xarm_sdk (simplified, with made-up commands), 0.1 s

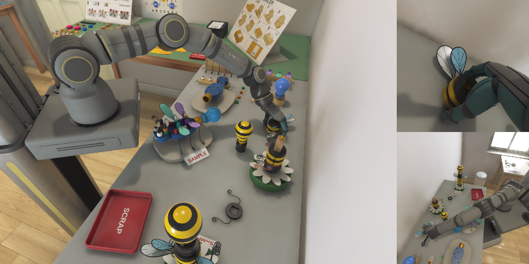R 656 -3 12, 7 4 -100, 51 -86 0, 66, tips 13 0 105, 20 78 105, 5 80 105. Base. Camera 284 -567 594, 11 71 -70, 99 -16 -2
arm.set_servo_cartesian([656.1, -3.4, 12.5, -180.0, -5.0, 30.8])
arm.set_gripper_position(693)
arm.move_thumb(12.9, 0.5, 104.7)
arm.move_index(20.2, 77.6, 105.4)
arm.move_middle(5.3, 79.9, 104.7)
base.move(0.0, 0.0, 0.0)

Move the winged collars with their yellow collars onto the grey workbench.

arm.set_servo_cartesian([655.8, -3.7, 12.1, -179.7, -4.9, 30.8])
arm.set_gripper_position(721)
arm.move_thumb(13.0, -0.5, 104.6)
arm.move_index(20.1, 77.9, 105.3)
arm.move_middle(4.9, 84.8, 104.7)
base.move(-0.1, 0.0, 0.0)
